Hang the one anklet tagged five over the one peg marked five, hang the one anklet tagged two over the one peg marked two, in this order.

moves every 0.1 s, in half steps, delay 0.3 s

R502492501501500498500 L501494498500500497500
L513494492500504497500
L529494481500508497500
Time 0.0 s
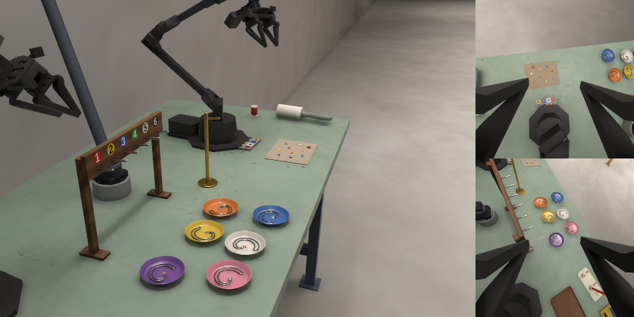C524 R428558423557575533567480429066 L522559595537587468450490414066

L557498463501516498500
L580502445504522498496
L593510425506528499500
L592518406508530499494
L587524393508530499500
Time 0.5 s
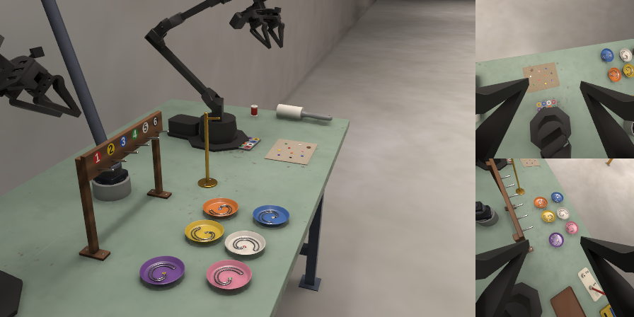C524 R428558423557575533567480429066 L528560590534588466444490418064

L577528383510530497496
L565532379508528496500
L554536373508528496496
L541540371506528495500
L529542367506528495496
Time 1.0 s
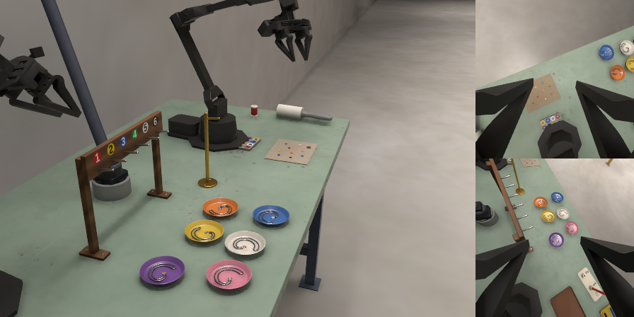C524 R428558423557575533567480429066 L543566572526590466429494430054

L514542366505526494500
L498542364505526494496
L486542365503526492500
L477544366502526494496
L472548367502524494500
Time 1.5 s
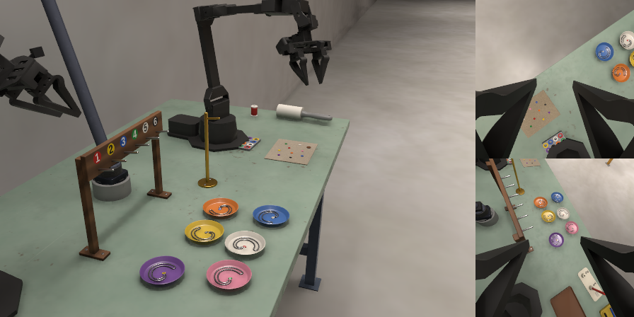C524 R428558423557575533567480429066 L549577547520592467417498445043

L469550370502524494496
L461554374500524493500
L450554379500526493496
L442556383499526492500
L436558385498526493496
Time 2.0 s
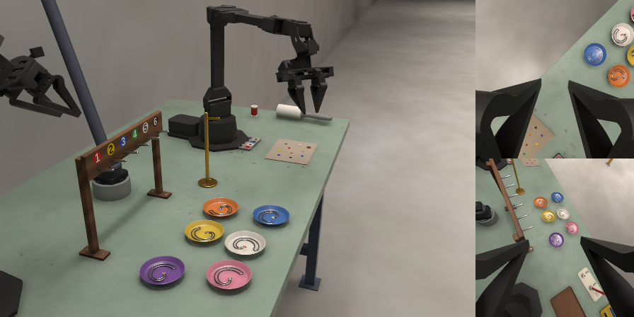C524 R428558423557575533567480429066 L544590521515594468408501460034

L429562390498526493500
L426566398499526494496
L424570404500528493500
L422574410500528493500
L427580421500530493500
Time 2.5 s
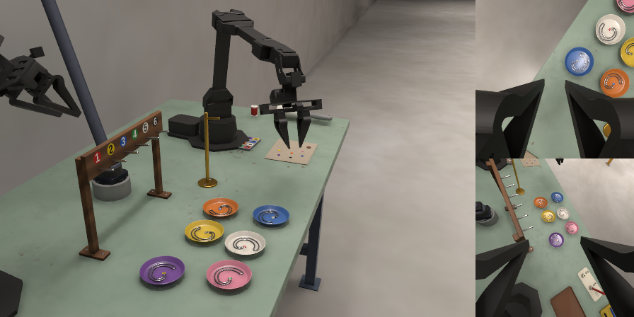C524 R428558423557575533567480429066 L531605499512594468403505478023

L435586437500532493500
L452578454502528494500
L471560471501522496500
L486536485
L497512490498506496500
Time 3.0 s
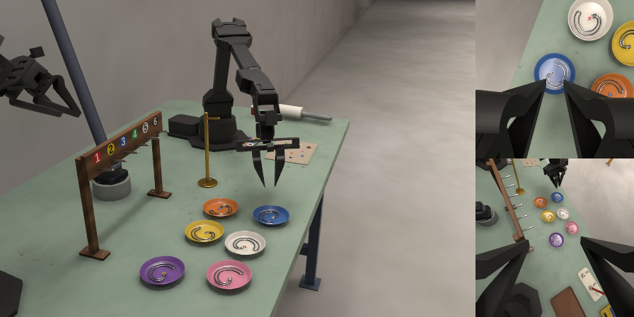C524 R428558423557575533567480429066 L515624485509595470400509499022

hold
hold
hold
hold
hold
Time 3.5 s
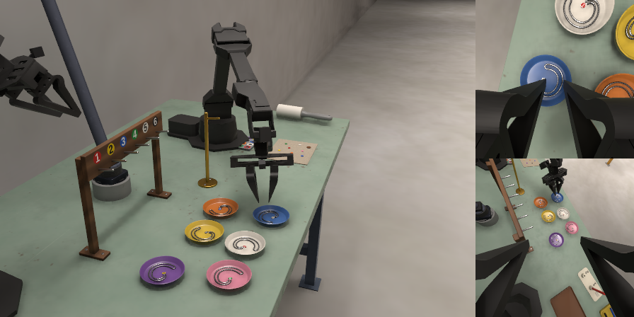C524 R428558423557575533567480429066 L513631483508595471401511506022

hold
L500504493507500500500
L503518490516500502500
L503526490519498501500
L503526490516498499500
L503514490508500499500
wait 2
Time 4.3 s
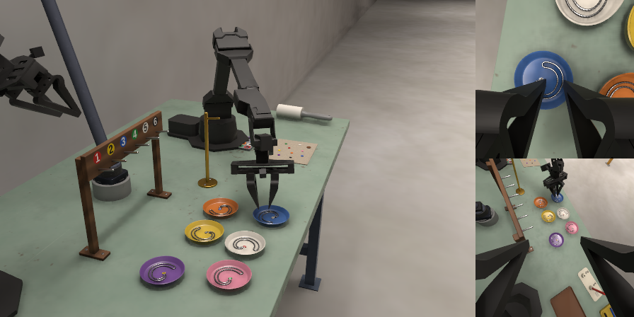C524 R428558423557575533567480429066 L513637483507598481401509506022

L502486491
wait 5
L502486491496500499490
hold
hold
hold
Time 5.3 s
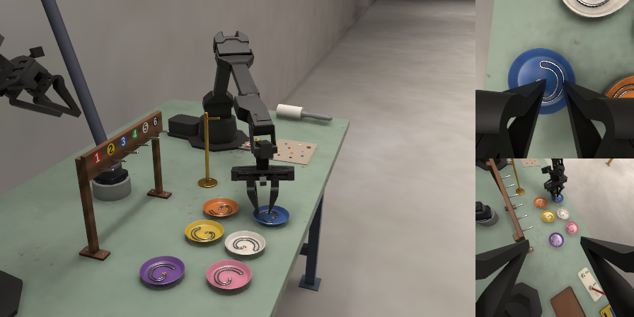C524 R428558423557575533567480429066 L513639483507598484401508506022

L502488491
L500492493498500499500
L500498493
L500500493500500500500
L500498493
L500498493
L500494493
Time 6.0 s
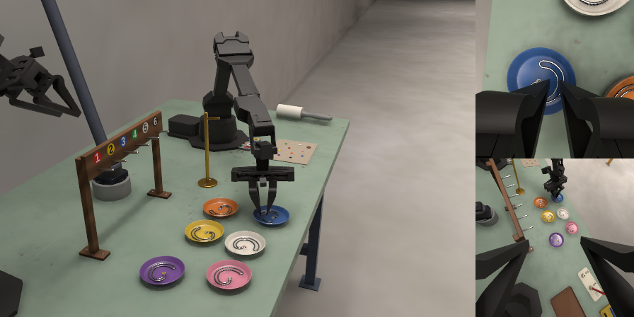C524 R428558423557575533567480429066 L513641483507599484401508507012

L500492493
hold
L499492494498500499500
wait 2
L499492494498500499497
hold
L499492494497500500497
L502492494497500500497
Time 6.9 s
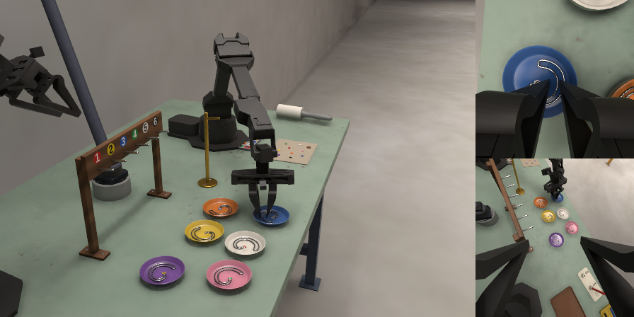C524 R428558423557575533567480429066 L513642483507599485401508507012

hold
L504492495498500499497
hold
hold
hold
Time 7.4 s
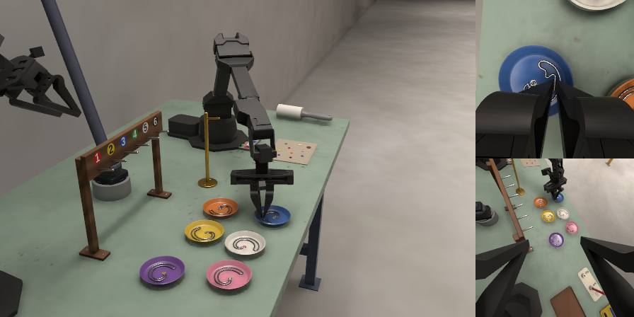C524 R428558423557575533567480429066 L513642483507599485401508507002

hold
L504464491496500499500
L502434487494500498500
L501392486491502498500
L499352484484502498500
L496320485478504499500
L491310488475506497500
L476314495475510497500
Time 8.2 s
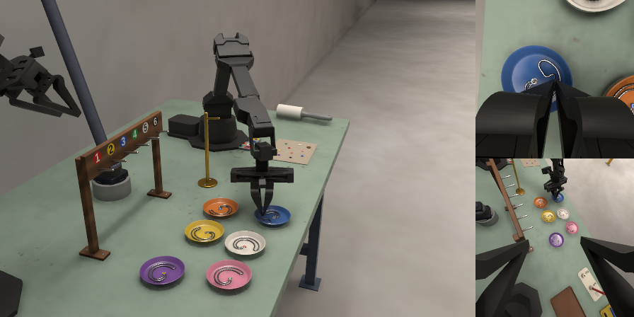C524 R428558423557575533567480429066 L513639483507599487401508507001

L459322502472514497500
L429340505472520497500
L405356507474524498500
L385376507479526502500
L376390506483528503500
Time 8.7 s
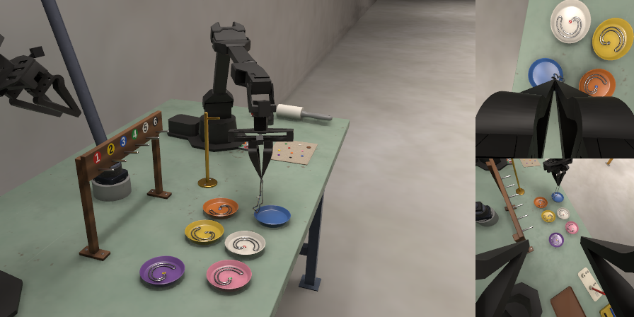C524 R428558423557575533567480429066 L510609483506597476401509511001

L371400506486532505500
L370402508487534508500
L368408514490536513500
L369416520494536515500
L378436527497536518500
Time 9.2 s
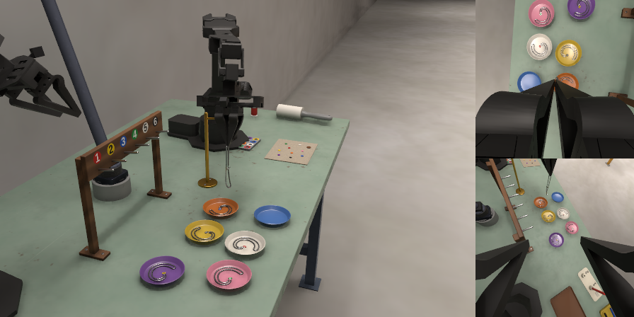C524 R428558423557575533567480429066 L490594483500595468404510527001

L394452529499532519500
L422462525497524518500
L450466518495516514500
L472466511
hold
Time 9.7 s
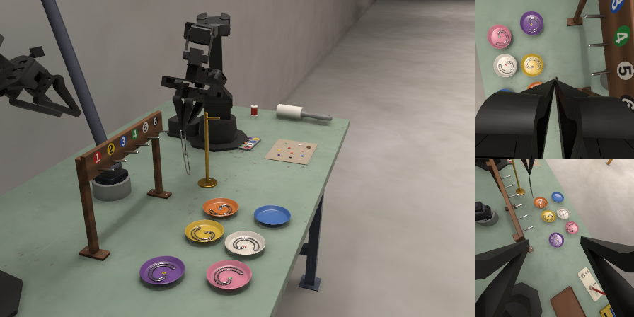C524 R428558423557575533567480429066 L463587487482594472414498551001

hold
hold
L497468508
hold
hold
